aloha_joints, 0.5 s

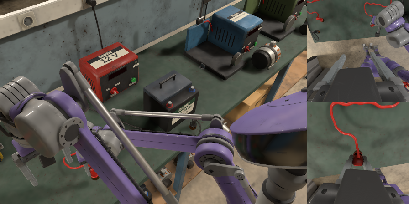R joints -31 27 98 -4 84 47, 471 111 87, 0 0 -100, -28 -96 0, 29. L joints 14 6 38 2 83 -14, 349 254 434, 0 0 -100, 0 -100 0, 80. Torso joints 294. Camera -42 297 1010, 50 -48 -72, -67 -74 2
[0.237, 0.108, 0.661, 0.033, 1.444, -0.240, 1.00, -0.532, 0.465, 1.713, -0.067, 1.463, 0.824, 0.37, 0.294]

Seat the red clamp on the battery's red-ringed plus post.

[0.237, 0.108, 0.661, 0.033, 1.444, -0.240, 1.00, -0.370, 0.302, 1.587, -0.045, 1.454, 0.425, 0.00, 0.294]
